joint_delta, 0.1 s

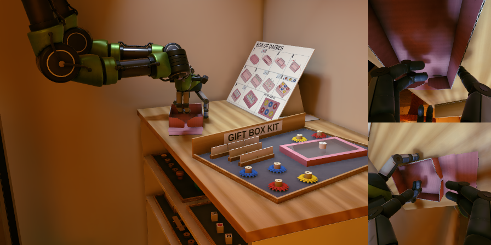R joints -10 5 86 63 -58 106, 562 -1 92, 20 42 -88, -39 -80 -47, 60, tips 0 -39 138, 12 37 138, -12 38 138. L joints -9 16 69 30 -53 157, 594 63 33, -12 -25 -96, 90 -44 0, 59, tips 0 62 145, 12 -17 131, -12 -9 131. Torso joints 720. Base. Camera 174 -1280 413, 27 92 -28, 96 -29 -3

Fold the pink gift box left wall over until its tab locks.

Rt500500500i500500500m500500500 L500500500500500500496t500501500i500505500m500505500 B500500500
